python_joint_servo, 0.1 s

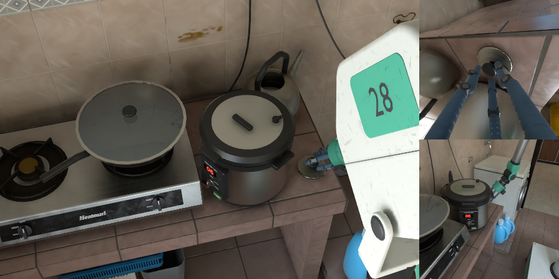R joints 16 51 2 114 -68 -29 -68, 773 -75 45, 48 33 -81, -67 -45 -59, 38. Torso joints 146. Camera -315 494 1635, 62 -12 -78, -23 -97 -3
arm.servo_j([0.280, 0.894, 0.031, 1.984, -1.194, -0.505, -1.194])
arm.gripper.move(0.038)
torso.move(0.146)

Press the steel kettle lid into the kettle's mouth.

arm.servo_j([0.274, 0.904, 0.035, 1.973, -1.176, -0.505, -1.206])
